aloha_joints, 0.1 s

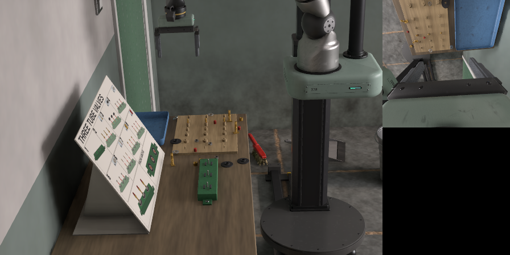R joints 57 22 -14 98 6 61 -73, 230 -471 245, 0 0 -100, 0 -100 0, 110. Torso joints 521. Base. Camera 2188 -286 893, -90 -7 -42, -5 100 -6
[0.990, 0.386, -0.251, 1.703, 0.108, 1.065, -1.276, 1.00, 0.521, 0.000, 0.000, 0.000]

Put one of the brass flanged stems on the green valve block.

[0.988, 0.385, -0.251, 1.704, 0.107, 1.065, -1.274, 1.00, 0.521, 0.050, 0.000, 0.000]
